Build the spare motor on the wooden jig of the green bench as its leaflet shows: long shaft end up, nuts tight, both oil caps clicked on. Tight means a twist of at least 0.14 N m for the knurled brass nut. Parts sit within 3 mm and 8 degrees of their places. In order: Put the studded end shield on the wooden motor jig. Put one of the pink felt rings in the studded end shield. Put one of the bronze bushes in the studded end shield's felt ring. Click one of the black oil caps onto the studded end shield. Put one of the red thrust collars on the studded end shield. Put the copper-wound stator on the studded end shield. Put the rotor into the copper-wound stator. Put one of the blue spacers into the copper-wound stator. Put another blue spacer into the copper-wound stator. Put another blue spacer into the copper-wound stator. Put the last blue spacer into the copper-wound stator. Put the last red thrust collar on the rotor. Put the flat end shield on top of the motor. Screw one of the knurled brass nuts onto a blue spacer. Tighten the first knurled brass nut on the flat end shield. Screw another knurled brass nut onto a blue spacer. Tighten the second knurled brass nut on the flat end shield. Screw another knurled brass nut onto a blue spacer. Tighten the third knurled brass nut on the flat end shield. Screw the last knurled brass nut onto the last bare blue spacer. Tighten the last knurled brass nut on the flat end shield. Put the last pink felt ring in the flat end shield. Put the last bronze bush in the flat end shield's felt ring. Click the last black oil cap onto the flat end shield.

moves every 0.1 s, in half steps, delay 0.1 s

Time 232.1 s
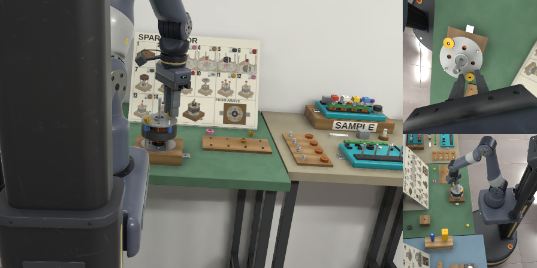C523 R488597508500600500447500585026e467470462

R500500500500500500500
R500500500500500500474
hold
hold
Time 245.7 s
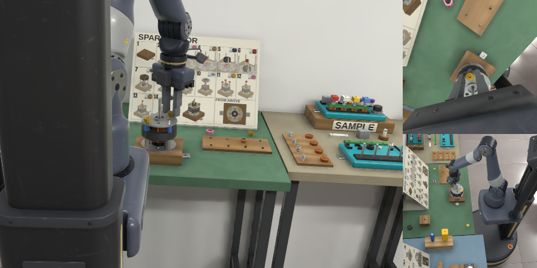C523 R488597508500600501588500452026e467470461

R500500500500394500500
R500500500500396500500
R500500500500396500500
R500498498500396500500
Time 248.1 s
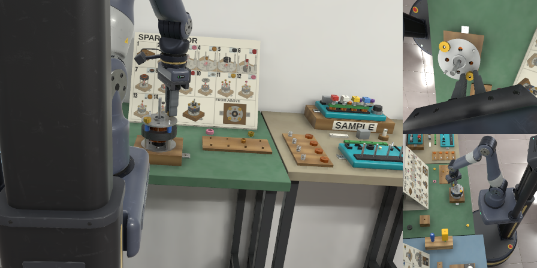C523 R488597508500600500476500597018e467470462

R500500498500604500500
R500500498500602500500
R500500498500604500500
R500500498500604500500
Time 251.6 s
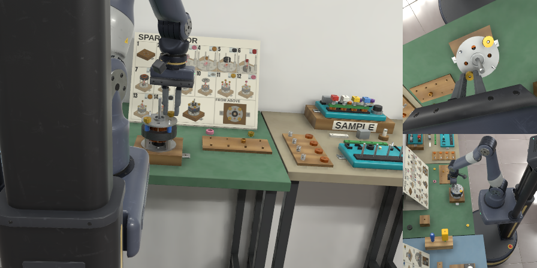C523 R488597508500600500400500508018e467470462

hold
R500500498500502500500
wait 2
R500500498500502500510
R500500498500502500508
hold
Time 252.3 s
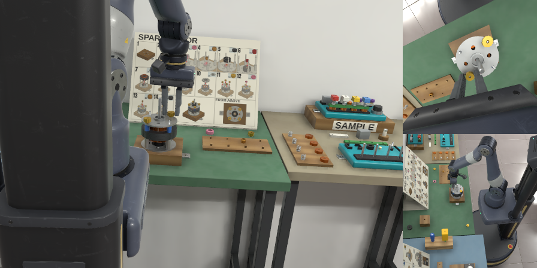C523 R488597508500600500400500509028e467470462

hold
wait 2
R498482500500490500500
R492464500500476500500
R471460503500454500500
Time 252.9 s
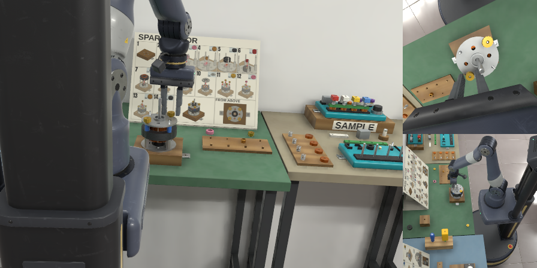C523 R487594508500600500400500503026e465469459

R449470503500434500505
R429490501500418500500
R417510499500412500500
R415522496500410502500
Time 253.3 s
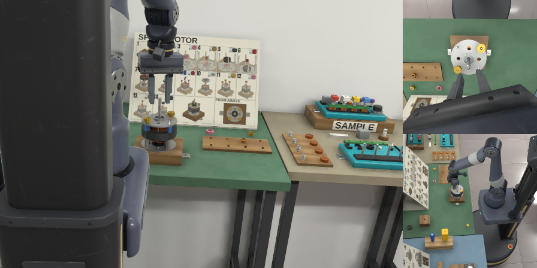C523 R475590509501600501412501453031e459467455

R416526492500410502500
R417528488500410502500
R416530482500410502500
R419528477500410502500
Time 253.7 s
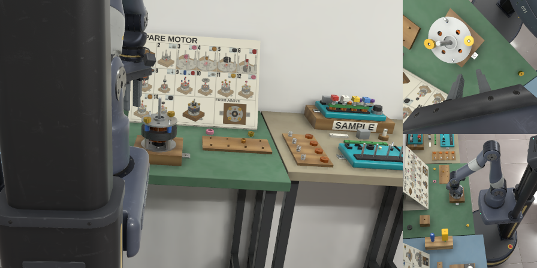C523 R456596508501600500461501408031e453468459

R422528473500410502500
R422528469500410502500
R421528465502410502500
R424528459500410502500
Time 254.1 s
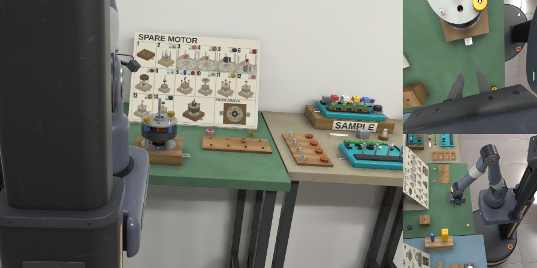C523 R439602502501600500528500404031e446469461

R427528456500410500500
R430528452500410502500
R432530449500408502500
R440534450500410502500
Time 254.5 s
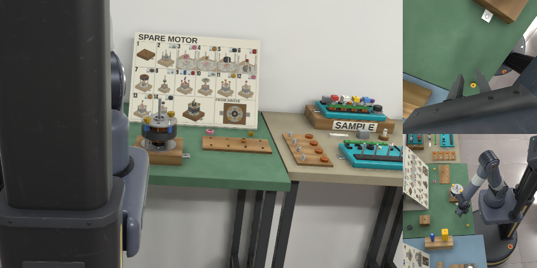C523 R422608492500600501582500443031e435471463

R450540454500418502500
R467540469500434502500
R483536483500454500500
R495520493500476500500
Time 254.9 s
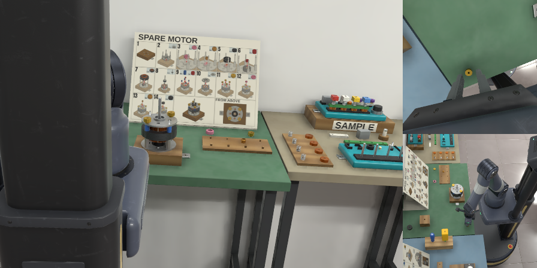C523 R413615485500600501600500491031e427475466

R500506498
hold
hold
hold
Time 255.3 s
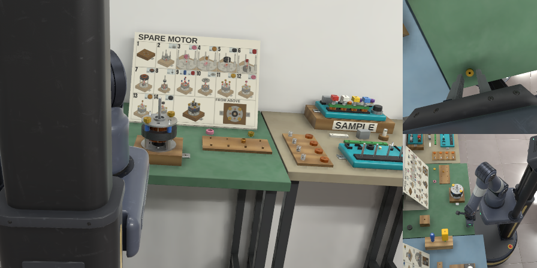C523 R412618484500600501600500502031e424477468

hold
hold
R502498500
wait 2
R502500500
hold
R502506500
R500514498
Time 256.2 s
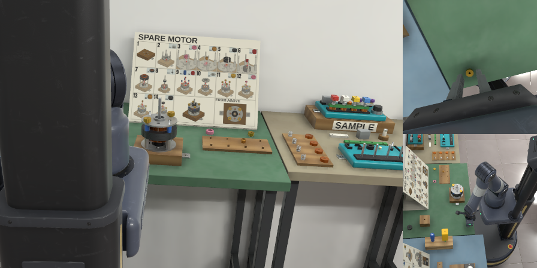C523 R412618484500600501600500502031e424477468

R500520498
R502520500
R502514500
hold
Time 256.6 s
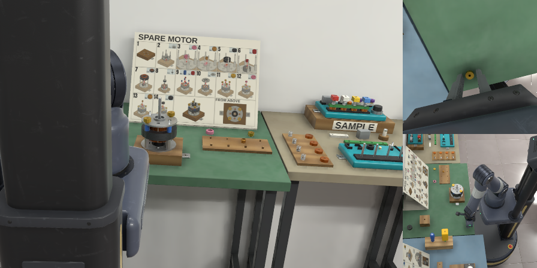C523 R412622484500600501600500502031e421480472

hold
R502498498500500502469
hold
hold
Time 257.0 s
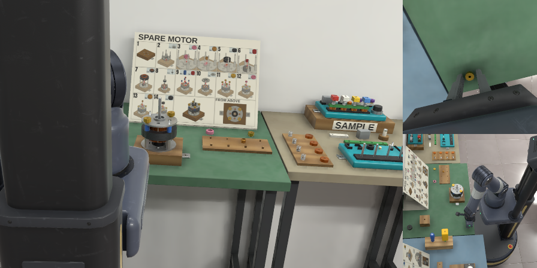C523 R412623484499600501600501502026e421480472

hold
hold
hold
R500500500
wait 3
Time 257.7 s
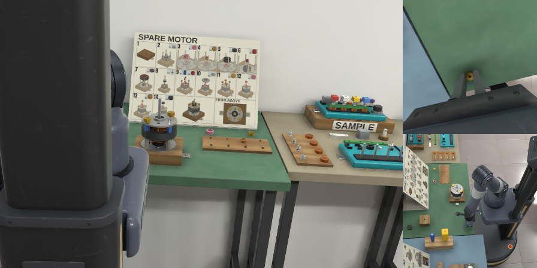C523 R412623484499600501600501502018e421480472

R504482501500492500500
R509462504500482500500
R528446515500462500500
R549438530500444500500
R568440537500434500500
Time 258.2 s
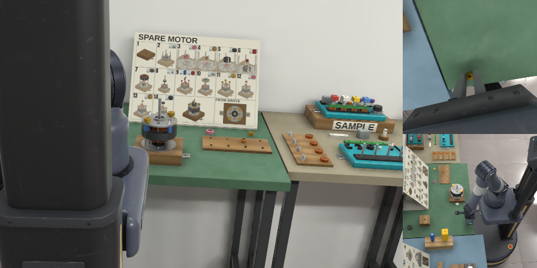C523 R416614486499600501597501523018e432472464

R580446539500430498500
R585450536500428498500
R586450532500428498500
R589450527500428498500
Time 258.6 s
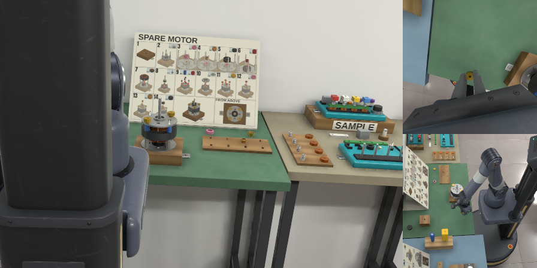C523 R433602494499600500572501569018e447467455

R589450523500428498500
R592448517500428498500
R593448511502428498500
R591450505502428498500
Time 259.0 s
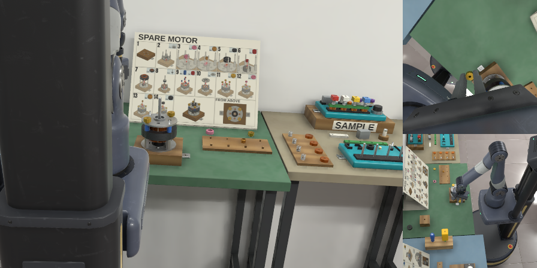C523 R453590498499600500527500596018e454465444

R593450501501426496500
R594454495501426496500
R594464489498430498500
R588484486498436498500
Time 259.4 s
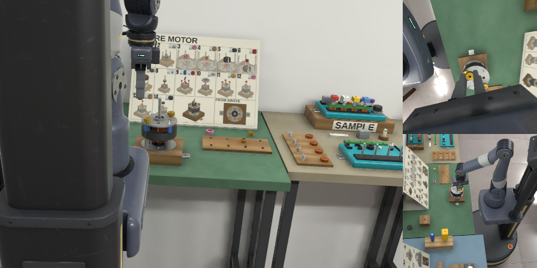C523 R473580497500600501473499596018e455464437

R574508485500444498500
R551540489500444498500
R530562493500446498500
R513558498500460498500
